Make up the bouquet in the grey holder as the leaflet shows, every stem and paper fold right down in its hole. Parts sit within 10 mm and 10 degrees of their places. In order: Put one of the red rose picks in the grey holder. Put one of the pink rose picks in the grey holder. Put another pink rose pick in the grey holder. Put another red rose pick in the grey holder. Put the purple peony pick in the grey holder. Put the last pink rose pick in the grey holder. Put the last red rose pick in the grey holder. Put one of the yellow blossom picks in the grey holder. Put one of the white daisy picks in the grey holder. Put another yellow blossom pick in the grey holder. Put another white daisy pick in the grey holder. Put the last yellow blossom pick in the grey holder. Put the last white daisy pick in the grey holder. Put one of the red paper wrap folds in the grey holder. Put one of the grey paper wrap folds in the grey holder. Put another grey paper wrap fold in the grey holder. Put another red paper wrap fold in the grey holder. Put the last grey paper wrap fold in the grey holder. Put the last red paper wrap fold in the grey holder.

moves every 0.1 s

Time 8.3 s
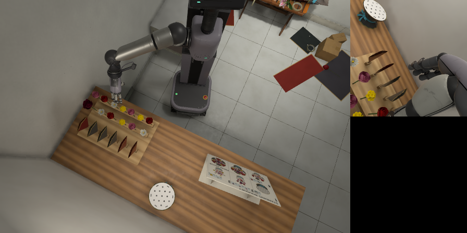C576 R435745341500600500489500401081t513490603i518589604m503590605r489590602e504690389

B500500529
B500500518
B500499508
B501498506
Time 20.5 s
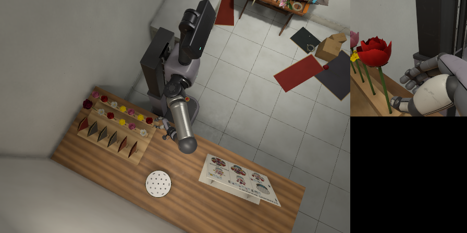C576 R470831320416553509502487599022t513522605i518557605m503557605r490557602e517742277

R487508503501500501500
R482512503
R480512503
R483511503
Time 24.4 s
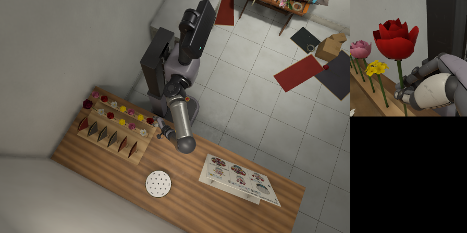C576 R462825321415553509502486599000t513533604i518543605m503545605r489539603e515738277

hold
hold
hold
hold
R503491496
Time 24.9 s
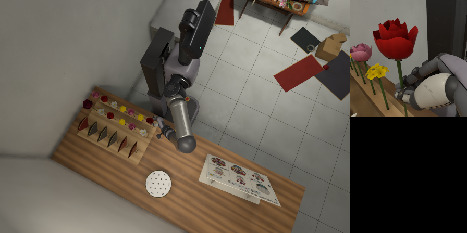C576 R462824321415552509502486599000t513533604i518542605m503545605r489539603e515737277

R506484489500499499500
R510479477500497499500
R514478465500494499500
R516479452501491498500
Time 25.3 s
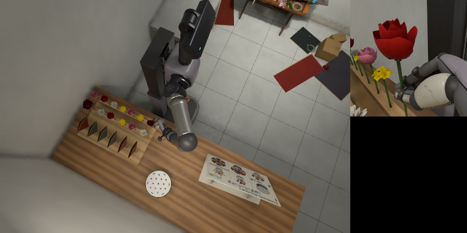C576 R464819315416553507499485599000t513533604i518542605m503545605r489539603e516730279

R517480443501489497500
R517481437502486497500
R515481435502483496500
R513482435502480496500
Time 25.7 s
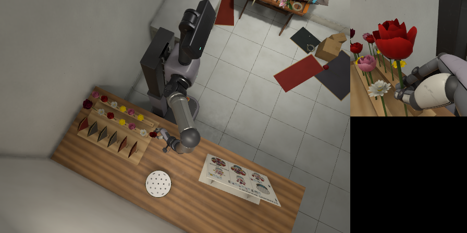C576 R469813296418557497485484598000t513533604i518542605m503545605r489539603e518722283

R512482436502478495500
R510483439502476495500
R509484442502476496500
R508485446503475496500
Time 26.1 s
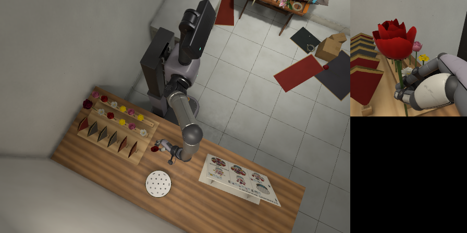C576 R473808275424561479461483591000t513533604i518542605m503545605r489539603e520717286

R508486447503475496500
R508487448503475496500
R508488448503475497500
R509488446503475497500e506496504
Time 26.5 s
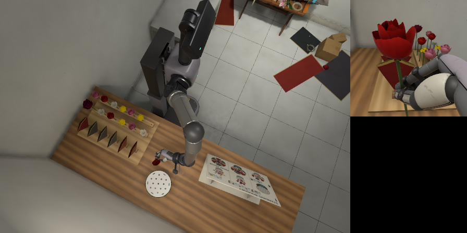C576 R476804258435566462438482576000t513533604i518542605m503545605r489539603e522714287

R509488443503475497500
R510488439503475498500
R510488436503476498500
R510490435503479498500
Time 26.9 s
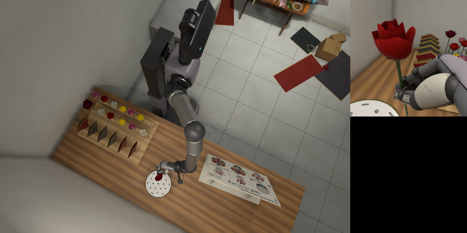C576 R479801238449569449419482556000t513533604i518542605m503545605r489539603e522714288

R509494437503482498500t500508498i499496499m500497499
R507499442502486499500
R506505449502489499500
R504513463501491499500
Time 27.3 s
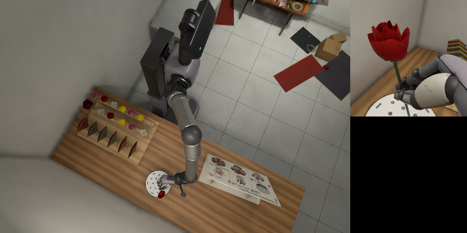C576 R482800219459572444411481541000t512533605i517542606m503545605r489539603e519719284

R501519476501493499500
R500520489
R499517497
R499511501
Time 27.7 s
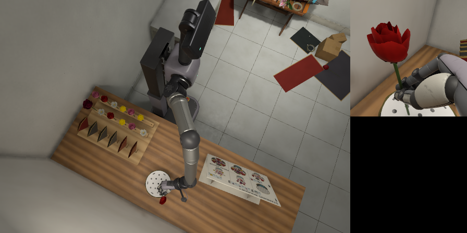C576 R482806213463573442408481536000t512533605i517542606m503545605r489539603e518726281

hold
hold
hold
hold
R501502499
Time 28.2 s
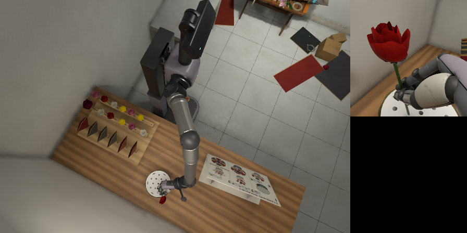C576 R482808213463573442408482535000t512533605i517542606m503545605r489539603e518727280

R501504496
hold
R500503498
R500503501
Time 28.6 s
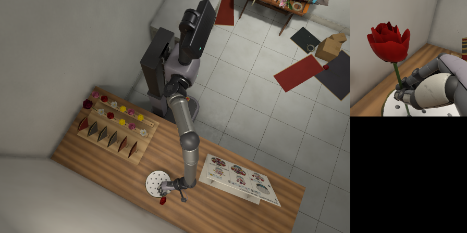C576 R482809211463572442408481535000t512533605i517542606m503545605r489539603e518728280

R500506503t501509497i500497499
R499508504
R498509505
R497511506
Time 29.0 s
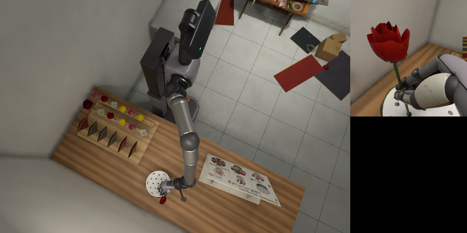C576 R482811212463573442408482535000t512533605i518542606m503545605r489539603e518730279

R497513507
R496515508
R496515508
R497512506
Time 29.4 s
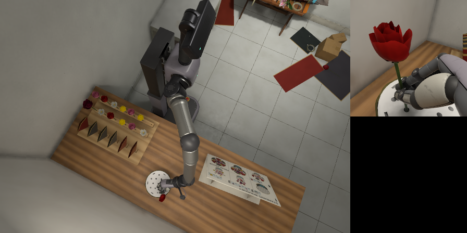C576 R481816214463572442408482535000t512533605i518542606m503545605r489539603e518732279

R498508505
R499504503
hold
R500500502
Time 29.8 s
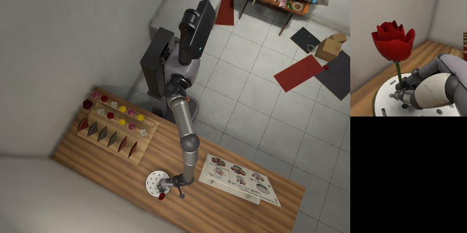C576 R481818215463572442408482535000t512533605i518542606m503544605r489539603e519734278

hold
hold
hold
Rt500507497
R500499502t500502499i500499500m500499500
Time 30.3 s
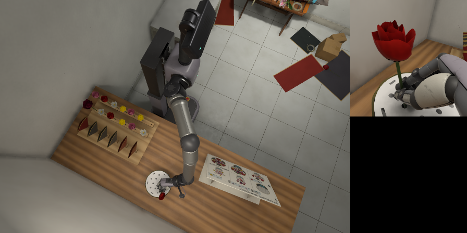C576 R481818215463573442408482535000t512533605i518542606m503544605r489539603e519734278

R501498502t500499500i500501500m500501500r500501500
R501497503t500498500i500502500m500503500r500503500
R502494505t500497500i500504501m500504500r500504500
R503491507t500497500i500509502m500505500r500505500e506492504
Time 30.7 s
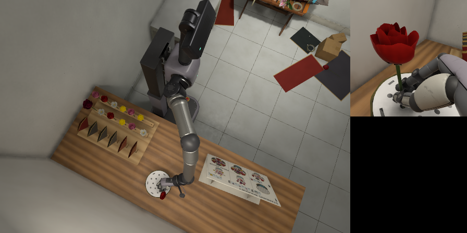C576 R481818216463573442408482535004t512529605i518543606m503547605r490542603e519733279

R506486511t500490499i501518499m500511500r500519501
R509482514t500492499i500515499m500508500r500515500
R510480516t500495500i500510499
R509482515i500503499
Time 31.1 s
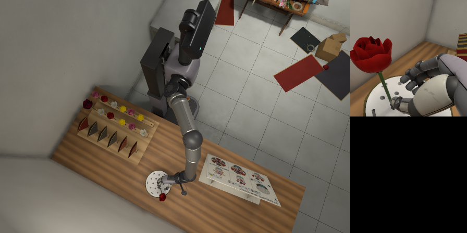C576 R484813220463573442408482535023t512522604i518558606m503556605r489557603e521727281

R506487511
Ri500499500
hold
R500498502
hold
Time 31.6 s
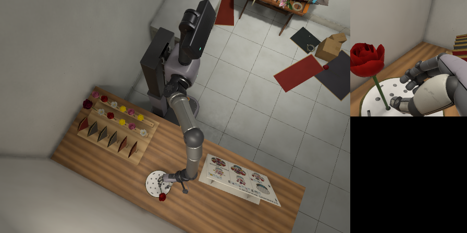C576 R485810222463573442408482535022t512522605i518557606m503556605r489557603e522724283

hold
hold
hold
B497500500
B487500500
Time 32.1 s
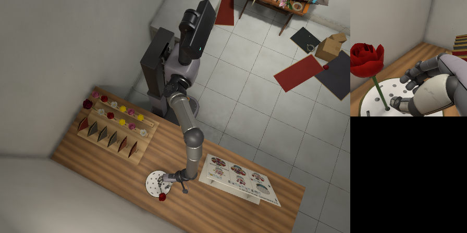C576 R484810222463572442408481535022t512522605i518557606m503556605r489557603e522724283

B472500499
B458500499
B448500498
B442500498
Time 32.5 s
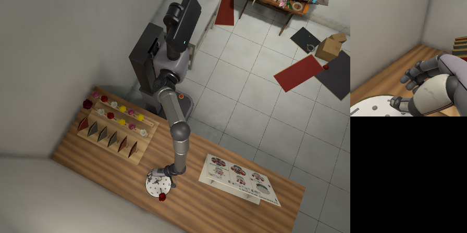C576 R466810231463573442408482536022t512522605i518557606m503556605r489557603e507724290

B440500498
B442501499
B448501499
B457500499
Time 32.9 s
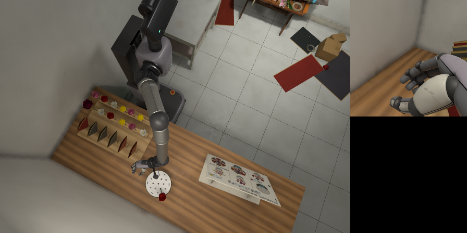C576 R443810242463573442409482536022t512522605i518557606m503556605r489557603e484724301

B468500499
B483500499
R504500499
hold
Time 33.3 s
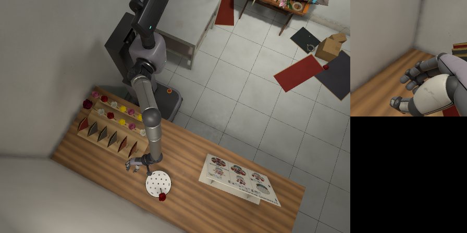C576 R438810244463573442409482536022t512522605i518557606m503556605r489557603e476724305

hold
hold
hold
hold
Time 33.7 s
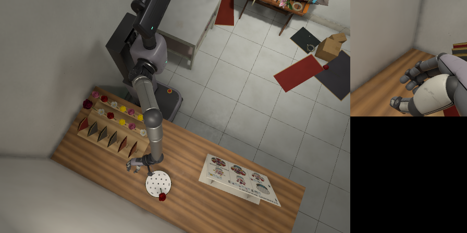C576 R438810244463573442409482536022t512522605i518557606m503556605r489557603e476724305

hold
hold
R497494505500497500500
R494489510501493501500
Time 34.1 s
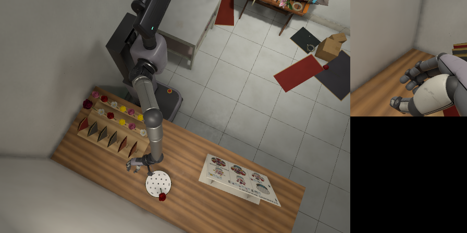C576 R438810245463573442408481535022t512522605i518557606m503556605r489557603e476724305

R491485517501488502500
R490485522502484502500
R489486526503480503500
R489488527504478503500
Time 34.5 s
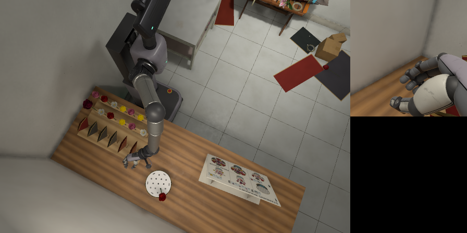C576 R435805251472573437404478517022t512522605i518557606m503556605r489557603e480717310

R490490525504477503500
R491492523504477502500
R492494521505477502500
R493495519505477502500
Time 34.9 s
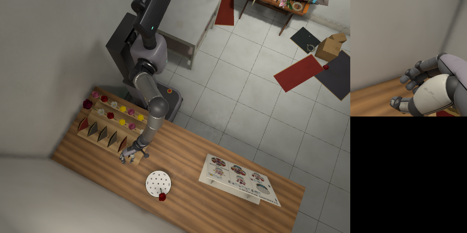C576 R432803257486575436403475492022t512522605i518557606m503556605r489557603e483712314

R494495518505476502500
R495496517504476502500
R497497516504475501500
R498497516504474501500
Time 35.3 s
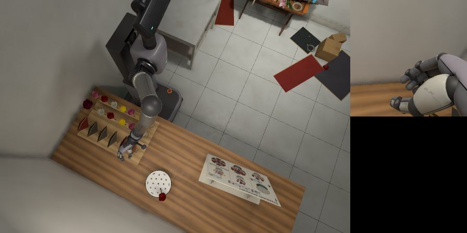C576 R431802262501578438410474466022t512522605i518557606m503556605r489557603e476708314

R498497516505474500500
R499497516505474500500
R499498516505474500500
R499498517505474500500
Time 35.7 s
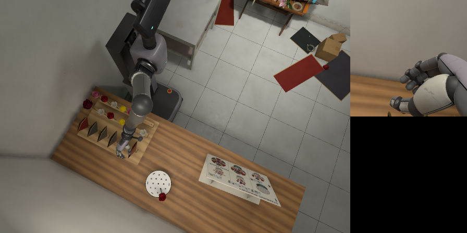C576 R431801267517581445423476441022t512522605i518557606m503556605r489557603e467704315

R499499518504475500500
R499498518504475499500
R499499519504474499500e483503496
R499498520504474498500e492509492
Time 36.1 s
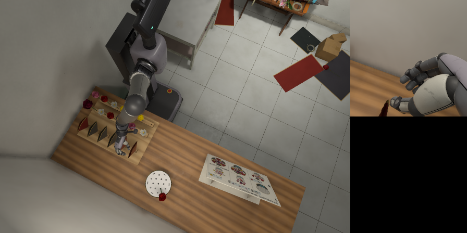C576 R430801273532583455442479421022t512522605i518557606m503556605r489557603e460704314

R498499521504474498500e495512489
R498499522504474498500
R498499523504474498500
R497499524504474498500
